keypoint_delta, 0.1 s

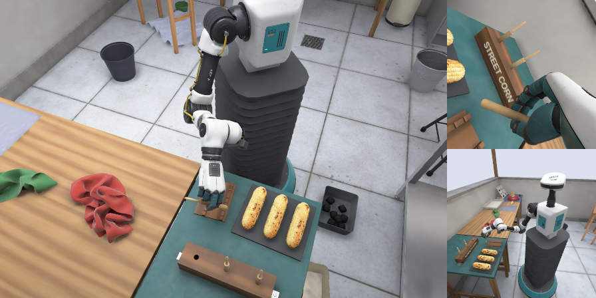R -37 873 465, -24 92 -31, 23 -26 -94, 9, tips 15 33 124, 24 57 125, 6 57 125, -10 42 56, -22 41 51. Base. Camera 989, 0 79 61, 100 0 0

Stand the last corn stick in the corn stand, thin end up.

R506500474466473457470477477t501511497i499494498m500495498r500500501l500500500 B500500500
